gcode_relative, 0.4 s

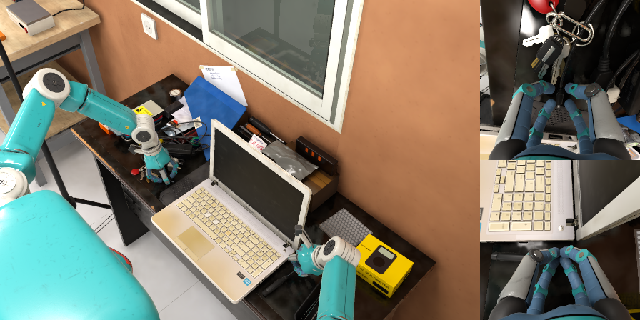R 560 -155 38, 0 58 -81, 70 -58 -42, 4, tips 0 -9 123, 9 0 124, 0 9 123, -9 0 124. L 494 359 15, 12 -14 -98, 39 92 -8, 25, tips 0 20 123, 20 0 122, 0 -19 123, -20 0 123. Camera -27 -597 1213, 45 51 -73, 73 -68 -2

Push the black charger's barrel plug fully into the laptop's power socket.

T1 G91 G1 X0.0 Y0.0 Z0.0 A0.0 B0.0 C0.0 S2.7
T2 G91 G1 X0.0 Y0.0 Z-2.3 A0.0 B0.0 C0.1 S16.8
T2 M100 (thumb) 0.0 -4.7 -0.7
T2 M100 (index) -5.0 0.0 -0.1
T2 M100 (middle) 0.0 4.8 0.2
T2 M100 (ring) 4.3 0.0 0.3
